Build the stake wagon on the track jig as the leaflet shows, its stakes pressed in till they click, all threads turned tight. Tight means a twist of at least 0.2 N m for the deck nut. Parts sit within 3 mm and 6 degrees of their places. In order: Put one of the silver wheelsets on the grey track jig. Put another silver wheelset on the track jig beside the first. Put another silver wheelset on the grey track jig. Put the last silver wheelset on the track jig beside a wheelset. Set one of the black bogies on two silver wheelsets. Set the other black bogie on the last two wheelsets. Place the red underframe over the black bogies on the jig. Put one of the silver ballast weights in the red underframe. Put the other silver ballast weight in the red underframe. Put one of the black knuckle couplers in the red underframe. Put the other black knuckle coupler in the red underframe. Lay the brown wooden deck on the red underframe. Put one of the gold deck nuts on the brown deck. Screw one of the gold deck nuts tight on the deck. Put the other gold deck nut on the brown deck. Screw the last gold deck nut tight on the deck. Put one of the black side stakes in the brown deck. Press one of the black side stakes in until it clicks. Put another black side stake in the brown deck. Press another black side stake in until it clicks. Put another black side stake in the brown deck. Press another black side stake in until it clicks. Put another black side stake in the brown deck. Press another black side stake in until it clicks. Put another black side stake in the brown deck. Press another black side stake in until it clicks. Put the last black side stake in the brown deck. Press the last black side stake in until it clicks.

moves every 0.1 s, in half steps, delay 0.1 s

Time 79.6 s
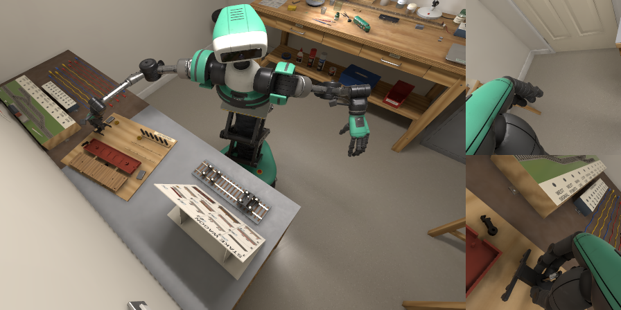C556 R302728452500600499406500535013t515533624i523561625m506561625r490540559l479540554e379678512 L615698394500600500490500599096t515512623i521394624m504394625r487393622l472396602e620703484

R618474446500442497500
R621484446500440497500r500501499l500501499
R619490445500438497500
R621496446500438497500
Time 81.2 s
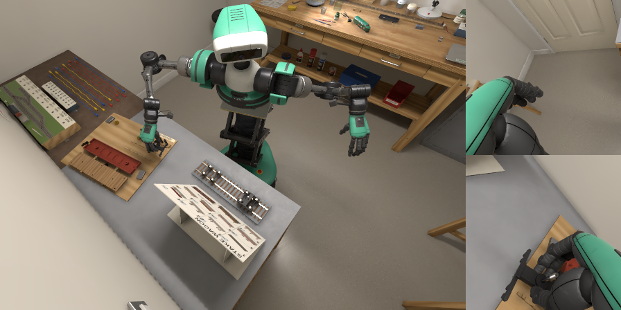C556 R396721410500600500472500404013t515533624i523561625m506561625r490542556l478542551e380675517 L615698394500600500490500599096t515512623i521394624m504394625r487393622l472396602e620703484

R618500446500440497500e495546416
R617498445498440499500e502544406
R618500446498440499500
R619500445498440499500
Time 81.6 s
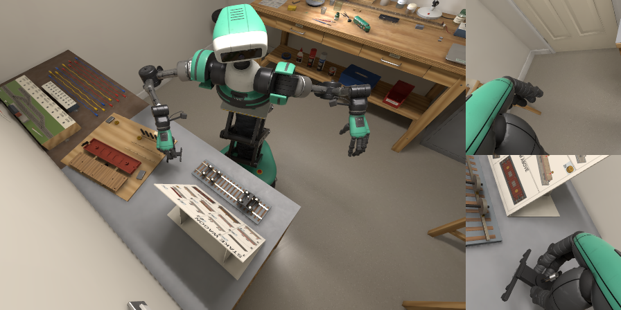C556 R417721401501600500509500400013t515533624i523561625m506561625r490542556l478542551e378684500 L615698394500600500490500599096t515512623i521394624m504394625r487393622l472396602e620703484

R621500446498440499500
R618500446500442500500t501515496m500492497r499501500
R618498446500442500500
R608502451498446499500
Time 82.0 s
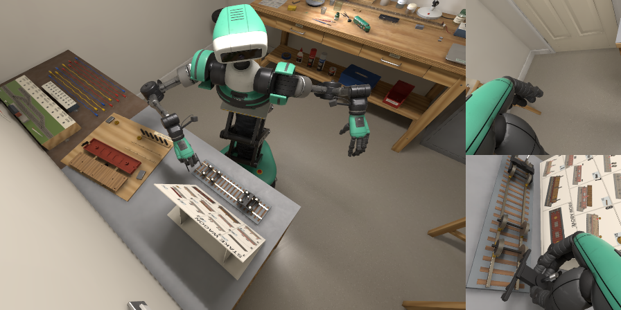C556 R444721389500600500553500415013t515533624i523561625m506561625r490542556l478542551e384693477 L615698394500600500490500599096t515512623i521394624m504394625r487393622l472396602e620703484

R589508460498454499500e548510421
R557516474498470499500
R528516488498486499500
R507514497
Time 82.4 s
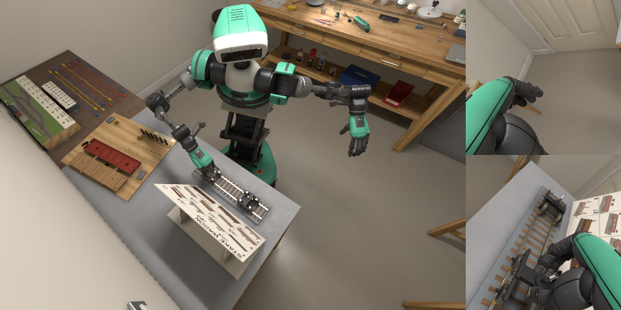C556 R462723381500600500577500436013t515533624i523561625m506561625r490543556l478542551e394696460 L615699394500600500490500599096t515512623i521394624m504394625r487393622l472396602e620703484

R499506502
hold
hold
hold
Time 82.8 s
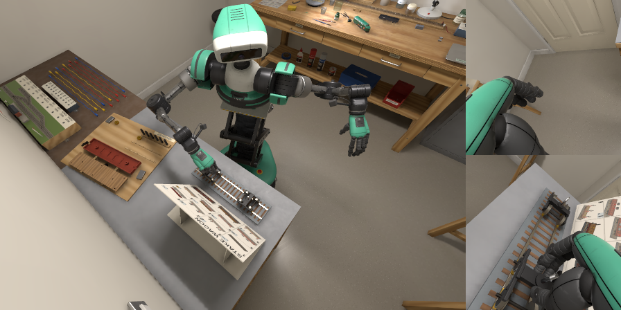C556 R463725381501600500578499437013t515533624i523561625m506561625r490543556l478542551e394697460 L615699394500600500490500599096t515512623i521394624m504394625r487393622l472396602e620703484

R500506500
R499514502498498499500
R500520503500498497500
R500522503
R500524503
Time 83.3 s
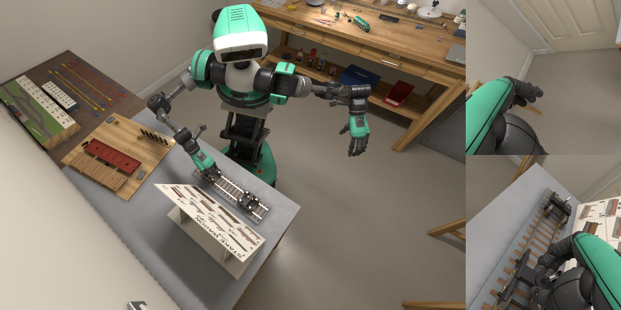C556 R463726381501600499578498438013t515533624i523561625m506561625r490543556l478542551e394698461 L615699394500600500490500599096t515512623i521394624m504394625r487393622l472396602e620703484

R499526502498500499500
R500520500
R500512500
hold
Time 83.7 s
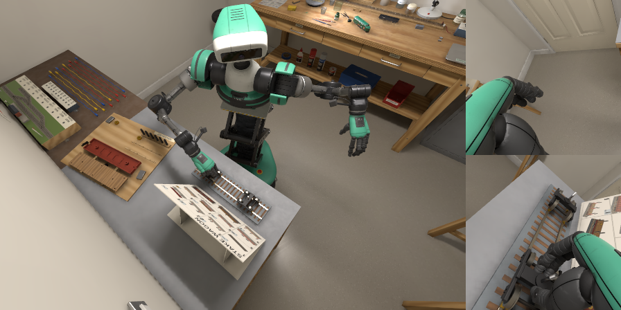C556 R463732381503600499578497438013t515533624i523561625m506561625r490543556l478542551e394700462 L615699394500600500490500599096t515512623i521394624m504394625r487393622l472396602e620703484

hold
Rt500511497i500495499m500494498
Rt500504499i500498500m500498499
Rt500499500i500501500m500501500
Rt500499500m500501500
Rt500498500i500502500m500502500
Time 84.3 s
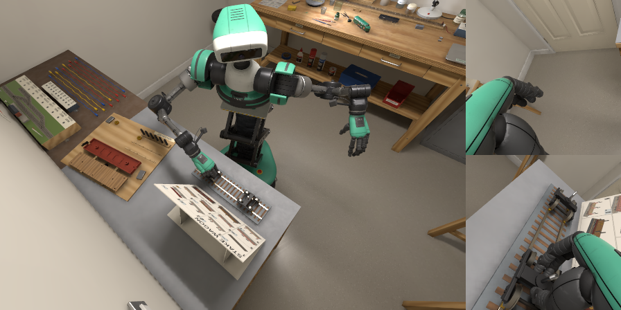C556 R463732381503600499578497438016t515532624i524563625m507563625r490543556l478542551e394700462 L615699394500600500490500599096t515512623i521394624m504394625r487393622l472396602e620703484

Rt500498500i500502500m500502500
Rt500494500i500506500m500505500r500499501l500499501
Rt500494500m500505500r500498504l500500503
R500500500i500503500l500499504
Rr500499507l501497504
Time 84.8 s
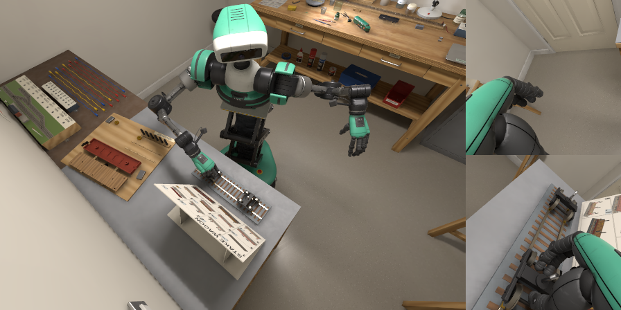C556 R463732381503600499578497438028t515525624i524569625m507568625r490541559l478541553e394700462 L615698394500600500490500599096t515512623i521394624m504394625r487393622l472396602e620703484

Rl501498504
R502492501r500500504l501499504
R502484501r500500502
R500470500i500501500
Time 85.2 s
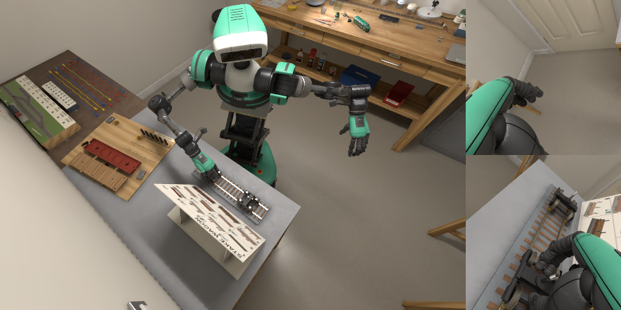C556 R463732381503600499578497438029t515525624i524569625m507569625r490540565l478539558e394700462 L615699394500600500490500599096t515512623i521394624m504394625r487393622l472396602e620703484

R500460500r500500501
R500452500
R500450500
R500458500
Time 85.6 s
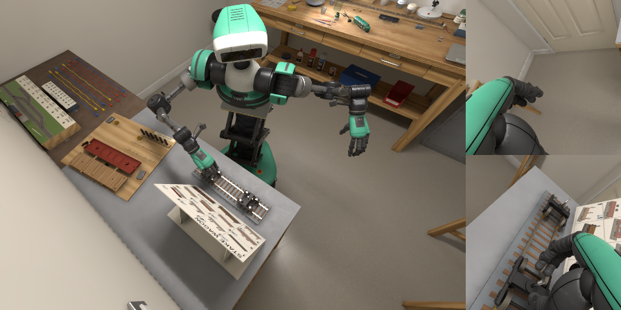C556 R463724381503600499578497438030t515524624i524570625m507569625r490540566l479539559e394698461 L615698394500600500490500599096t515512623i521394624m504394625r487393622l472396602e620703484

R500468500
hold
R500492500
R500500500
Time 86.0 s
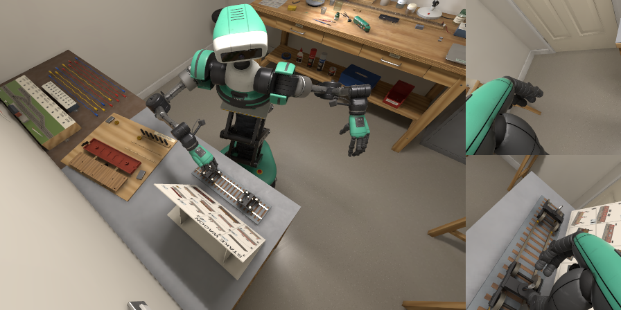C556 R463718381503600499578497438030t515524624i524570625m507569625r490540566l479539559e394695460 L615699394500600500490500599096t515512623i521394624m504394625r487393622l472396602e620703484

hold
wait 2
R488490504500504500500t500497500i500503500m500503500
R470482508500508500500t500491500i500508500m500509500
R439482514500518500500t500486500i500513500m500514500e470482540
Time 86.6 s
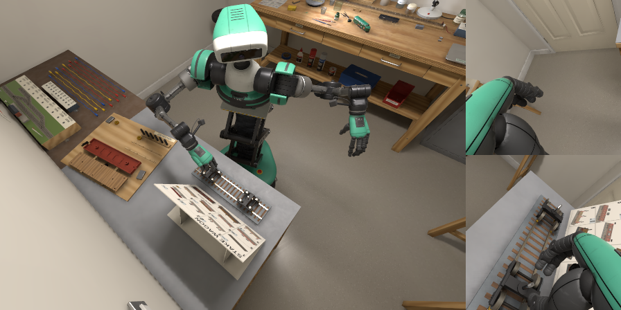C556 R463718381503600499578497438031t515524624i524570625m507570625r490540566l479539559e394695460 L615699394500600500490500599096t515512623i521394624m504394625r487393622l472396602e620703484

R412490521500524500500t500484500i500516500m500516500
R386494527500532500500t500483500i500517500m500517500
R372498530502536501500t500484500i500514500m500516500
R364498530502538501500i500510500
